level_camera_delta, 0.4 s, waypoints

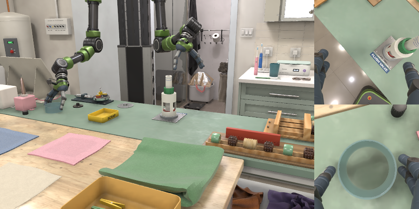R -574 435 1486, -30 87 -40, -80 0 60, 111, tips 0 -65 146, 12 63 147, -12 64 147. L 156 226 1441, 15 87 -47, -95 0 -30, 126, tips 0 75 145, 12 -74 147, -12 -74 147. Base. Camera 465, -1 28 96, 100 2 0

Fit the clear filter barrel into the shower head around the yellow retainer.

R500500500500501500478t500512500i500489500m500489500 L501500500500500500500 B500500500
